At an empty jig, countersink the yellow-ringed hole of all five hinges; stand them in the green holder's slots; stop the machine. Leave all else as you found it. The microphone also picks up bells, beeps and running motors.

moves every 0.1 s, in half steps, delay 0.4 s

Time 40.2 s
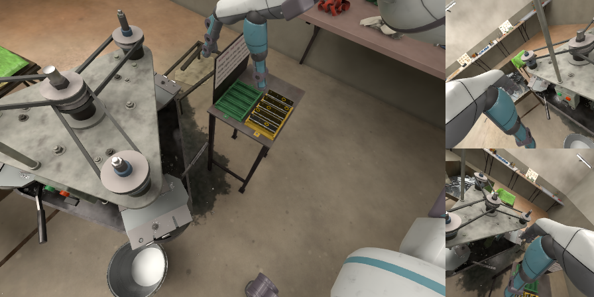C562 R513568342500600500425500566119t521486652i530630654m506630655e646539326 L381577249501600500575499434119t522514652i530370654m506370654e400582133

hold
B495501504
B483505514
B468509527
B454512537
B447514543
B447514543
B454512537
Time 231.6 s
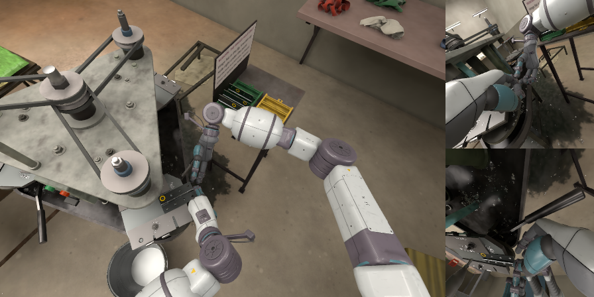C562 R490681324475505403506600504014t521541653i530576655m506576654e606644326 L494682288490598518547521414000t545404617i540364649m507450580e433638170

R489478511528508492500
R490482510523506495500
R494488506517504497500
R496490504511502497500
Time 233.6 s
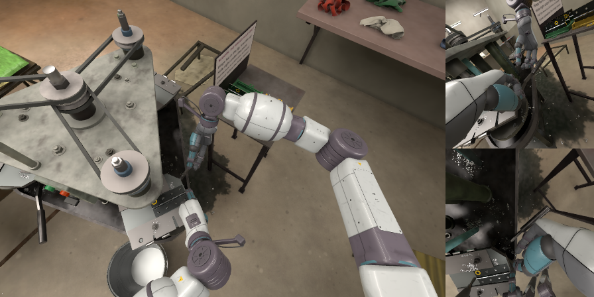C562 R486673330468542415516591539014t521541653i530575655m506576654e608635329 L490682286490598518548521415000t545404617i540364649m507450580e431638166

R500502503t500505500i500495500m500495500 L507496501
R504504513506500497500t500505500i500495500m500495500 L511482494494502497500
R508506526513500496500t500505500i500494500m500495500 L511466483487502493500e494470506
R514510543523502492500t500505500i500494500m500495500 L493458467486500491500e485462487
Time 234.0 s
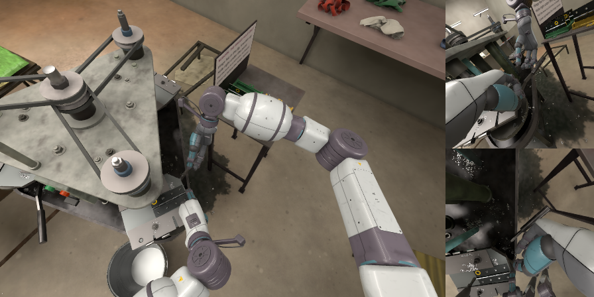C562 R486673330468542415516591539013t521541653i530575655m506575654e608635329 L490682287490598518548521415000t545404617i540364649m507450580e431638166

R519516557528504489500t500505500i500494500m500495500 L468462453487500493500e476466459
R522518565534506486500t500503500i500497500m500499500 L440474442492500494500e468474428
R522518568535506488500t500505498i500495498m500498499 L421482437494500497500e467478409
R522520568535506488500t501513495i499491496m500495498 L413488437496500499500e468482402
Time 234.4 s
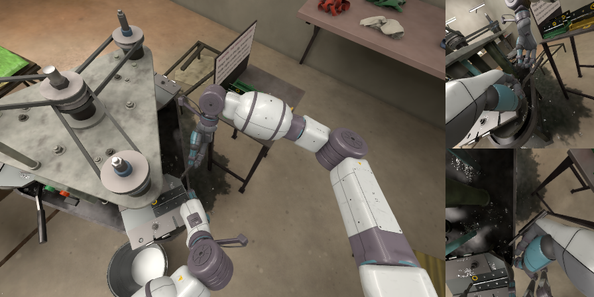C562 R488675336469549419519587546001t521547653i530568655m506569655e608634329 L492676283494599512548514413000t545404617i540364649m507450580e430634166

R521524564533504488500t502519493i499487495m500493497 L413486443e474484402
R518532550526504489500t502512496i499491497m500496499 L414492458e481488415
R512542533516502493500t501504499i500496498m500501500 L420498475e489490435
R508546520t501500500i500498499m500502501 L435504488e493496453
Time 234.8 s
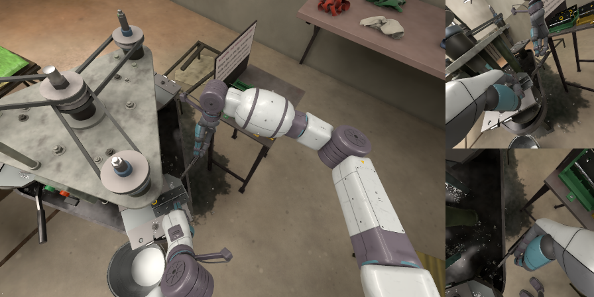C562 R492679350472569433528572563000t521551653i530565654m506565654e609631329 L477672271496600508548509413000t545404617i540364649m507450580e423629149

R506542511 L453502495e496498470
R504546507 L475502500e497500483
R504554507t500503499i500499500 L490504501501498501500e500500494
R503556506500500500500 L499502504
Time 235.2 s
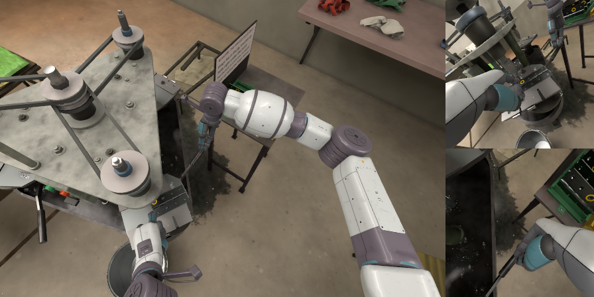C562 R496686358475578443532563571000t521551653i530565654m506560652e609631329 L462671264496600507548508412000t545404617i540364649m507450580e421627135

R501556504t500503499 L500502503500500500500
R500552503i501502501
R500546500i501503501
R500534500
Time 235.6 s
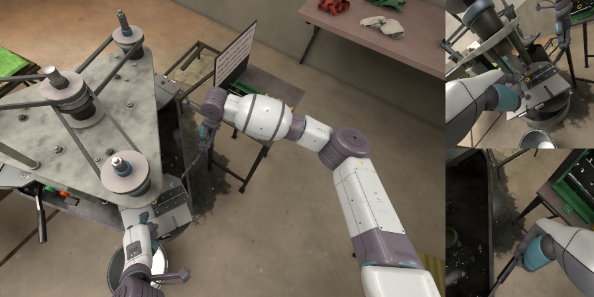C562 R496694359474578443532562571000t521548653i530562653m506559651e609633329 L459671264496600508548509413000t545404617i540364649m507450580e420627133

Rt500504498
Rt500503498i500504501
hold
hold
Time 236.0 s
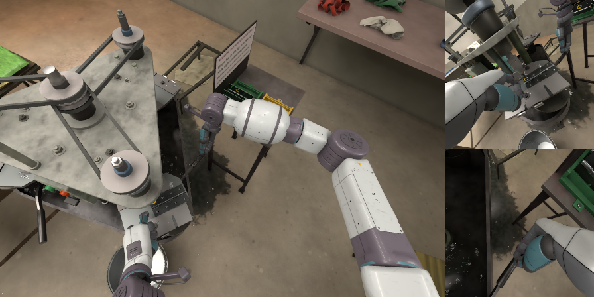C562 R496700360474578443532562571000t520548653i530561653m506559652e609635328 L458671264496600508548509413000t545404617i540364649m507450580e420627133

hold
hold
L500502503
hold
